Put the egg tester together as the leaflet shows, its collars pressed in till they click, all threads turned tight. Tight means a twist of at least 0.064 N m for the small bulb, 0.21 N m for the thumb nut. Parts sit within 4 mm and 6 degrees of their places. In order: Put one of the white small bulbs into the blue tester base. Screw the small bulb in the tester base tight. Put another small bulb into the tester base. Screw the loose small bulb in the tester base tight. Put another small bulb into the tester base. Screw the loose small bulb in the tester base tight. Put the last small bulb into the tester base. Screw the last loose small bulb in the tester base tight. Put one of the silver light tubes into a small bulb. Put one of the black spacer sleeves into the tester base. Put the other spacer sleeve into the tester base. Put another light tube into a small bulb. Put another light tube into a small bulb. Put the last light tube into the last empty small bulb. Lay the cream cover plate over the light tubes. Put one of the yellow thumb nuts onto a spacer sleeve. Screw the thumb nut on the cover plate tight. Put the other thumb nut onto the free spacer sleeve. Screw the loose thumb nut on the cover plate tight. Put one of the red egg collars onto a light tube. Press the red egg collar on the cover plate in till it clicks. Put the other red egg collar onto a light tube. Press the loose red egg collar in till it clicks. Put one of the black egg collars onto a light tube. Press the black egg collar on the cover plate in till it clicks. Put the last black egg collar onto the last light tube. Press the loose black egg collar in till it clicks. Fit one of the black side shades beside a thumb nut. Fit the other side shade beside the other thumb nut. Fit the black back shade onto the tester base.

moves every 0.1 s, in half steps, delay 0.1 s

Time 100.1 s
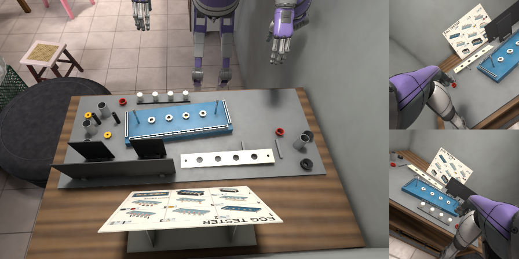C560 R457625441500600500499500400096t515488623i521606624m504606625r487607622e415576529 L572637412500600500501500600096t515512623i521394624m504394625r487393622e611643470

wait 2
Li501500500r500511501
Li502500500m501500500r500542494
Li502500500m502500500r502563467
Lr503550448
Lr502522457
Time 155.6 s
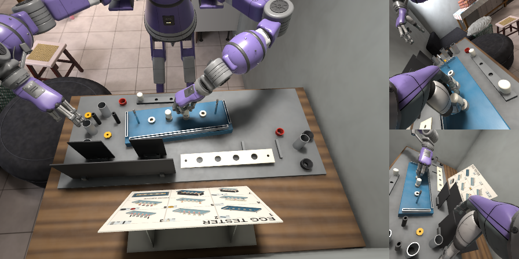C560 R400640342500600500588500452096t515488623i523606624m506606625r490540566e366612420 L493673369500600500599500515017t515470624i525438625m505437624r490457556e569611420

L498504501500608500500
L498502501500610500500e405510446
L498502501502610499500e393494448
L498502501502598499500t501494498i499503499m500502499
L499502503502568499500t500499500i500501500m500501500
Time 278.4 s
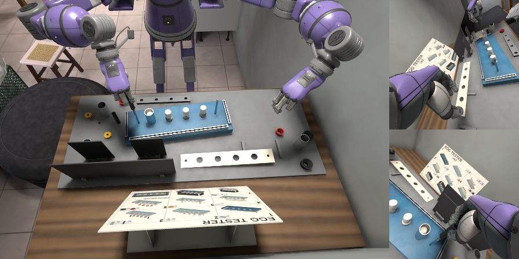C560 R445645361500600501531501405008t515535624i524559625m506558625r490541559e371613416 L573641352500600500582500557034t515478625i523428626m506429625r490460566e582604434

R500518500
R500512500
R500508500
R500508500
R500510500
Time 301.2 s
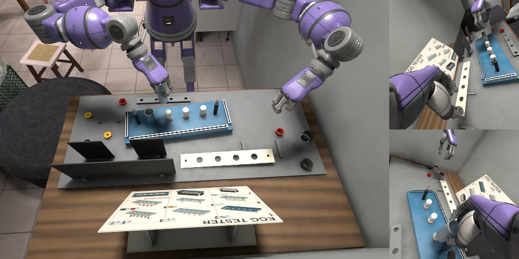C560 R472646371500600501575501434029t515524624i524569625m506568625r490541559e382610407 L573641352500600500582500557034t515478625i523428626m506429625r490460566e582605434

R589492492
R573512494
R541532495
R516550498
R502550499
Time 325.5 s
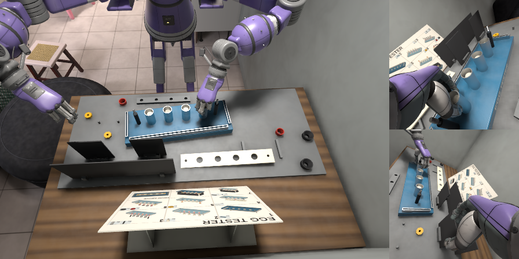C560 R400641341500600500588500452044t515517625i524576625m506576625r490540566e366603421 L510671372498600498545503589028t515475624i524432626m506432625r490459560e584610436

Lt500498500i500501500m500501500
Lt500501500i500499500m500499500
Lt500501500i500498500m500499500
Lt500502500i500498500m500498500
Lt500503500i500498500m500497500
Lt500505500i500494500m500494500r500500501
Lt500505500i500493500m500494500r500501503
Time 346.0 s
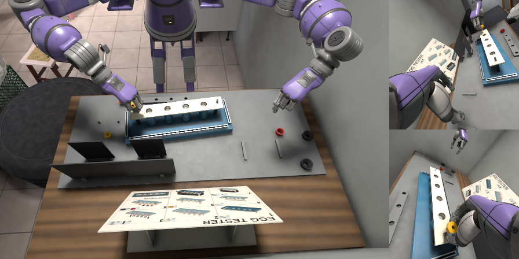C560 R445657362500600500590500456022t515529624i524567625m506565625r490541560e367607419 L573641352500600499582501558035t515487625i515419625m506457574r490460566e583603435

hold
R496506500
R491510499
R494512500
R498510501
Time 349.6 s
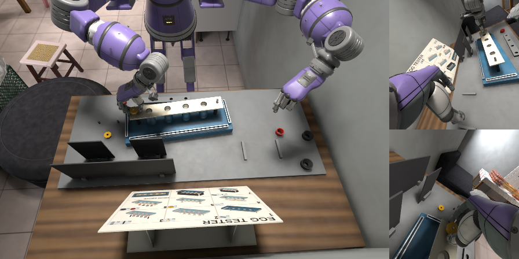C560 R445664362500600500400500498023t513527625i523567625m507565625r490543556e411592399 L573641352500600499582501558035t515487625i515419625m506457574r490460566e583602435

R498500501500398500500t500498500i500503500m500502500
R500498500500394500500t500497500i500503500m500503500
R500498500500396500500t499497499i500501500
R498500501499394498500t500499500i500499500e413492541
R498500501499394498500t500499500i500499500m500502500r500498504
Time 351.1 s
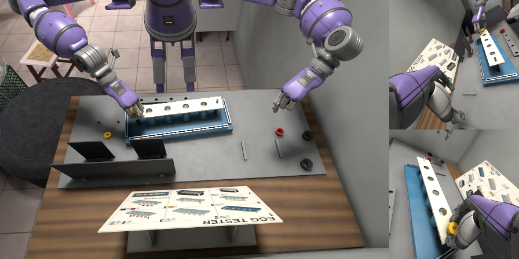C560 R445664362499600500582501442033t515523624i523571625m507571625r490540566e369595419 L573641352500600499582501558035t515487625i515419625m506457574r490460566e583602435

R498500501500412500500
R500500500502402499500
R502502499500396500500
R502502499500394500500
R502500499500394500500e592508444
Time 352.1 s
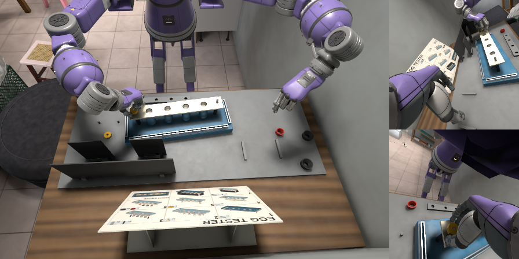C560 R445664362502600501545499589029t515525624i523570625m507568625r490540566e399611399 L573641352500600499582501558035t515487625i515419625m506457574r490460566e583602435

R499498498499492503500t500499500i500496500m500495500
Rm500497500
R500500500i500496500m500499499
R499500498500504500500i500496500
R499502498500538500500t500501500i500501500m500498499
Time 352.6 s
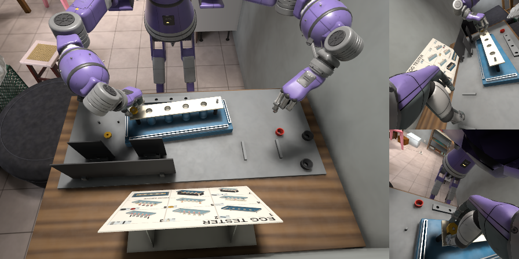C560 R445663362500600500535500594025t515525625i524565625m507565626r490540566e403610399 L573641352500600499582501558035t515487625i515419625m506457574r490460566e583602435

R499502498498580501500t500506499i500499499m500495499r500500499e424496526
R497500499498600501500t501510498i499497499m499493498r500500497
R497500499500606500500t501512497i499494498m499492497
R497500499502606499500t501510498m499491497r500500497e407494554
R497500499499606498500r500500497
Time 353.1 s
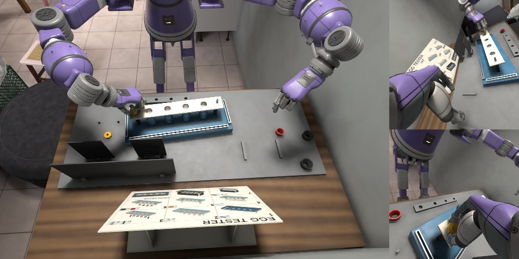C560 R445663362499600499580501560023t515527624i524565625m506565626r490541564e385610406 L573641352500600499582501558035t515487625i515419625m506457574r490460566e583602435

R497500499499604498500i499495499e429478554
R497498499499602498500r500500497
R497498499499594498500e463456537
R498500501499582498500t499509498r500501497
R498500501499576498500
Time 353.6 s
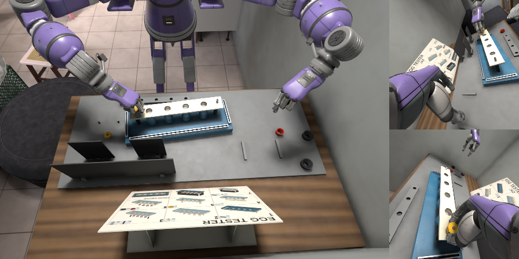C560 R445663362499600500595501470022t516528624i524565625m506565626r490541560e369603418 L573641352500600499582501558035t515487625i515419625m506457574r490460566e583602435

R498500501500574500500e494490507
R498500501500576500500r500501498e497512499
R498500501498578501500
R498500501498588501500 L500500500502500499500
R498500501498602501500
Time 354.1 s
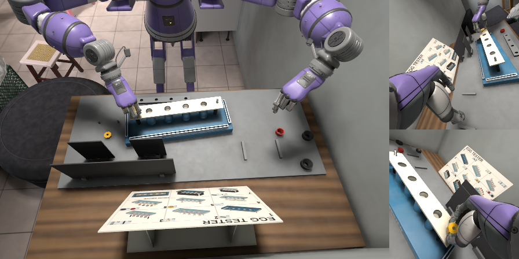C560 R445664362500600501554501416022t515528624i524564625m506565626r490542557e368601419 L573641352500600499582501558035t515487625i515419625m506457574r490460566e583602435

R498500501500606500500
R498500501501606502500e578490445
R498500501501606502500 Le501502502
R500500500499606503500e591498451
R499500503501604502500e590490460 L499502503e502506499
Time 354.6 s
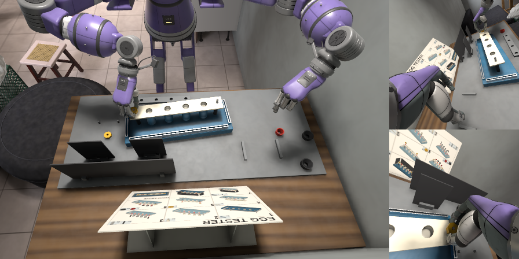C560 R445663362501600501465501406022t515527625i524564625m506565626r490542556e385600407 L573640352500600500582500558035t515487625i515419625m506457574r490460566e582601435

R501500502501606502500e595462469
R499500503501606502500e595452480 Le502506499
R501498502501598502500t500507498i499497499m500495498r500501500e581458489
R501498502500572500500t500502500i500499500m500498500r500501500e555482492
R501498502500532500500t500499500i500501500m500501500r500499500e532482499
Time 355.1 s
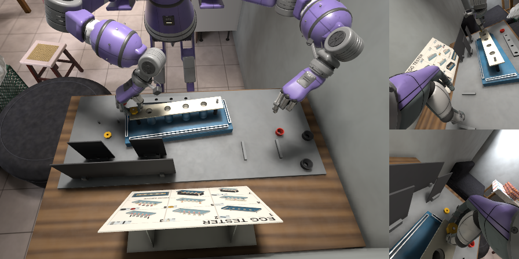C560 R445664362500600500401500485022t515527625i524564625m506564626r490543556e408593399 L573641352500600500582500558035t515487625i515419625m506457574r490460566e583602435

R500498500500472500500t500499500i500501500r500499500e501470508
R500498500500420500500t500498500i500502500m500502500
R500498500499398498500t500498500i500502500m500502500
R498502501500396500500t500495500i500505500m500506500r500500502
R500500500500396500500t500497500m500505499r500499505
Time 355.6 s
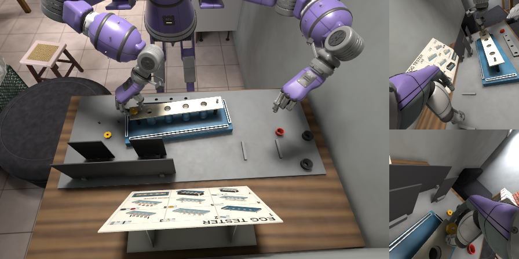C560 R445663362500600500407500463027t515524625i524566625m506566626r490542556e405587402 L573641352500600500582500558035t515487625i515419625m506457574r490460566e583602435

R500500500500394500500t500499500r500499505e413494537
R500498500499396498500i500502500r500499506
R500498500499394498500i500501500r500499505
R500500500501396497500
R499500498501400497500r500500502e421536546
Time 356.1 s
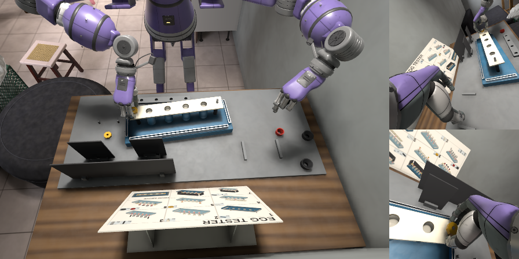C560 R445663362499600500488500401035t515522625i524571625m506572625r490541564e382587412 L573641352500600500582500558035t515487625i515419625m506457574r490460566e583602435

R497500499499410498500
R497500499499420498500
R499500498501424497500
R500498496501430497500
R500498496499432498500e487548499
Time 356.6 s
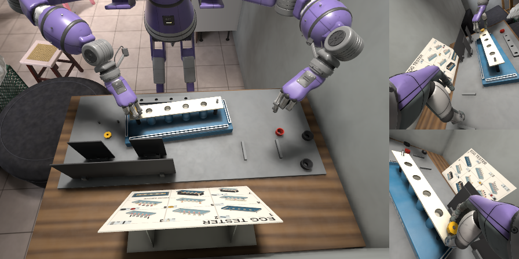C560 R445663362499600500565501424035t515522625i524571625m506572625r490540566e370592420 L573641352500600500582500558035t515487625i515419625m506457574r490460566e583602435

R499500498499432498500e490572491 Le502498499
R497502499500422500500e503580484
R497500499500412500500
R500500500500402500500
R502502499500396500500
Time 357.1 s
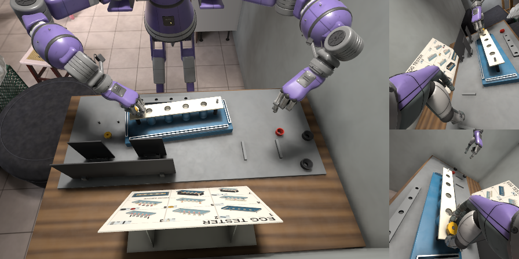C560 R445663362500600500597500474035t515522625i524571625m506572625r490541566e370608416 L573641352500600500582500558035t515487625i515419625m506457574r490460566e583601435

R502500499500394500500
R500500500501396502500
R500502500501396502500e599492450
R502502499501396502500t500503500i500498500m500498500
R502500499499422503500t500506500i500495500m500495500
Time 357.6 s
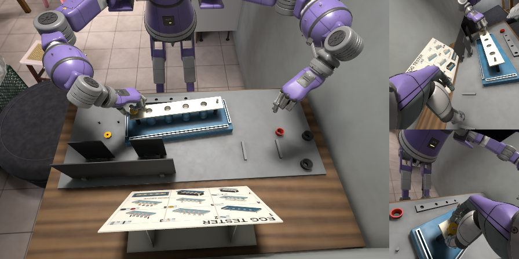C560 R445663362501600500570499571035t515522625i524571625m506572625r490541566e391612403 L573641352500600500582500558035t515487625i515419625m506457574r490460566e583601435

R500502500500450504500t500506500
R497500499500476504500t500501500i500495500m500495500
Ri500495500m500495500
Ri500495500m500495500
Rt500503499i500499500m500499500
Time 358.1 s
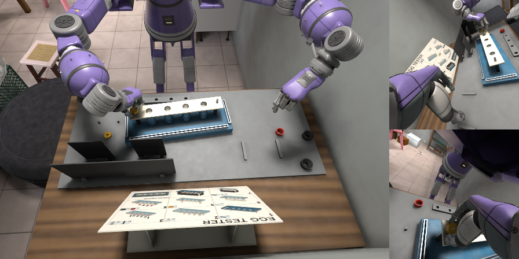C560 R445663362501600501535499594025t516525625i524565626m506565625r490541566e403612398 L573641352500600500582500558035t515487625i515419625m506457574r490460566e583601435

R499502498498504501500t500509498i499498499m500499499
R499502498498538501500t500513497i499496498m500497498r500500497e464494511
R500502500498580501500t500513497i499494498m500495498
R498500501500600500500t501512497r500500497e404498540
R498500501500606500500r500500497 Le500506500
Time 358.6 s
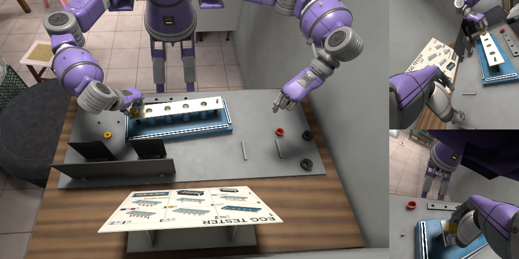C560 R445664362499600500560501580022t515527624i524564625m506565625r490541563e395611401 L573641352500600500582500558035t515487625i515419625m506457574r490460566e583601435

R500500500500606500500t503511498m500494498
R499500498499606498500r500501497e415486557
R499500498499604498500
R497500499499604498500r500501497
R500500500499592498500e461462538
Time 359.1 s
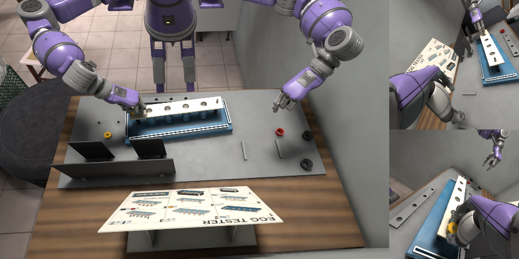C560 R445664362499600500600501495022t515527625i524564625m506565625r490541559e373608414 L573641352500600500582500558035t515487625i515419625m506457574r490460566e583602435

R500500500497582499500
R498500501497574499500t502511497r500501498
R498500501500576500500
R500500500500574500500e504496494
R500500500500578500500
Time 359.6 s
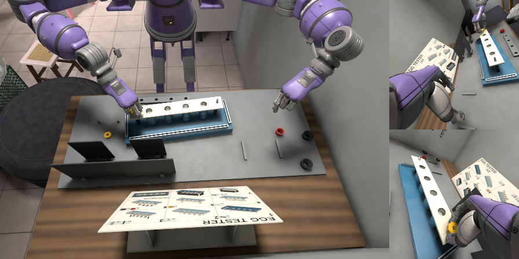C560 R445664362500600500574500433022t516528624i524565625m506565625r490542556e367600420 L573641352500600500582500558035t515487625i515419625m506457574r490460566e583602435

R499500498500588500500
R499500498500600500500
R500500500498604501500e562488449
R500498500498606501500
R499498498500604500500
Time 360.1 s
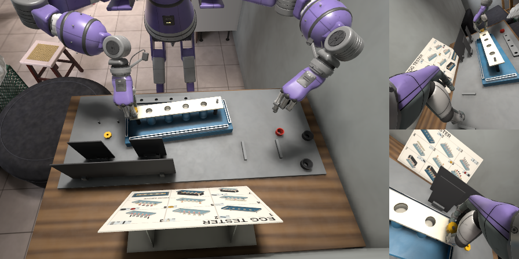C560 R445664362500600500493500400022t516527624i524565625m506565625r490543556e376600412 L573641352500600500582500558035t515487625i515419625m506457574r490460566e583602435

R499500498501606502500e591498451
R500500500501606502500e593494457 Le499502503
R500500500501604502500e591474468
R500500500501606502500e593456480 Le500508500
R500498500501600502500t501508498i499496499m500497499e583458488
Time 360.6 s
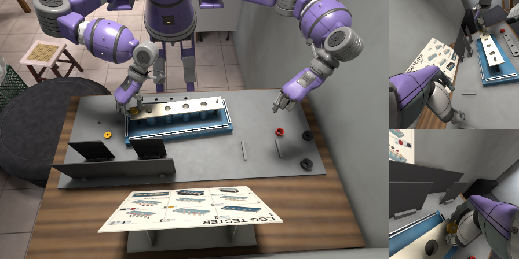C560 R445664362500600500414500449022t516527624i524564625m506564625r490543556e399598401 L573641352500600500582500558035t515487625i515419625m506457574r490460566e583602435

R500498500500572500500t500503500i500499500m500499500e551482494
R500498500500532500500t500499500i500501500m500501500e530482500
R498498501500472500500t500499500i500501500e497468510
R498498501500422500500t501498500i500502500m500502500
R500498500500398500500t500498500i500503500m500503500
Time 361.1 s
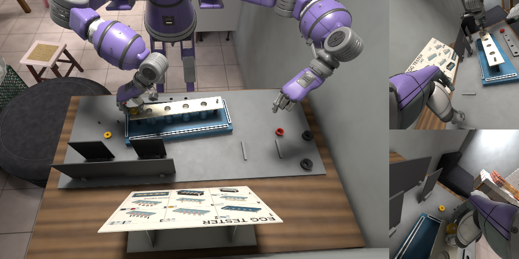C560 R445664362500600500400500490025t515525625i524565625m506565625r490543556e411589400 L573641352500600500582500558035t515487625i515419625m506457574r490460566e583603435

R500502500500394500500t500496500i500505500m500505500r500499502
R500500500500396500500t500498500m500504500r500499505
R500500500499396498500t500499500m500503500r500498507
R500500500501394497500r500498506e412500544
R500500500502396499500r500499505
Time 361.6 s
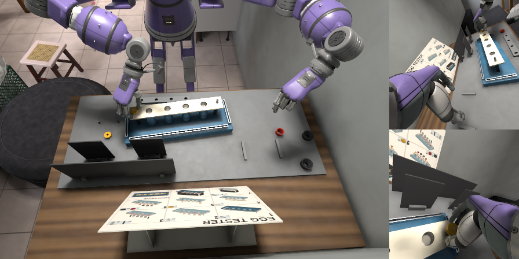C560 R445664362499600500451500413034t516522625i524570625m506571625r490541560e391586407 L573641352500600500582500558035t515487625i515419625m506457574r490460566e583602435

R500500500500396500500
R498500501499398498500r500500502
R498500501501410497500
R497500499501422497500
R499500498501428497500
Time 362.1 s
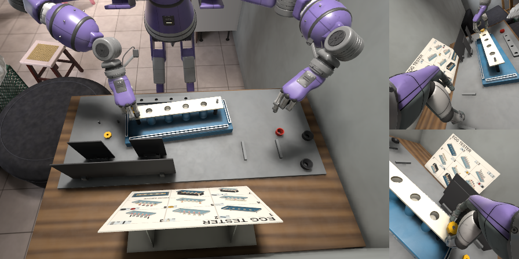C560 R445664362499600500534501406034t516522625i524571625m506571625r490540566e373589418 L573641352500600500582500558035t515487625i515419625m506457574r490460566e583603435

R499498496499432498500
R500498496499436498500e483550500
R501500497499432498500e484578491
R497502499502424499500e500588483
R497500499500414500500
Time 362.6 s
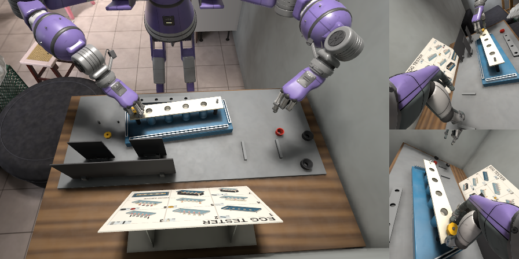C560 R445663362500600500587500451034t516522625i524571625m506571625r490540566e369599419 L573641352500600500582500558035t515487625i515419625m506457574r490460566e583603435

R500502500500404500500
R502500499500398500500
R503502501500396500500e576514446
R502500499500394500500
R500500500501394502500e598498448
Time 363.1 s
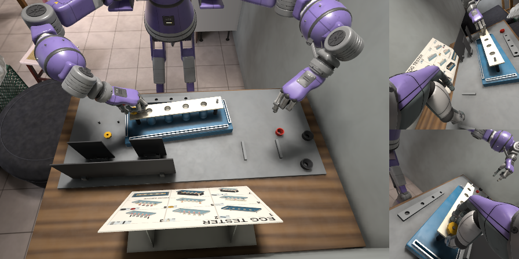C560 R445663362500600500596500526034t516522625i524571625m506571625r490540566e380611408 L573641352500600500582500558035t515487625i515419625m506457574r490460566e583602435

R500502500501394502500t499502500i500499500m500499500
R502500499499416503500t499506500i500495500m500495500e582490469
R500500500499444503500m500495500
R497500499498470505500t500506500i500494500m500495500
Rt500500499i500494500m500495500
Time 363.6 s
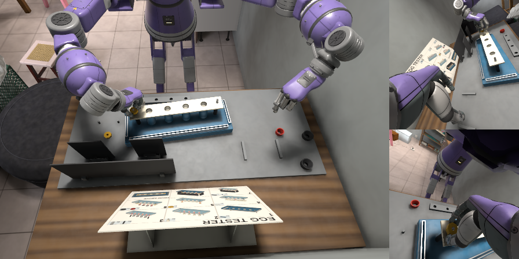C560 R445663362502600501540499592027t515525625i524567625m506567625r490540566e401610399 L573641352500600500582500558035t515487625i515419625m506457574r490460566e583602435

Ri500494500m500499500
R500500500500500500500t501505499i499498499m500498499
Rt501511498i499498498m500496498r500501498
R499500498500502500500t501513498i499497498r500500497
R500500500500530500500t501509498
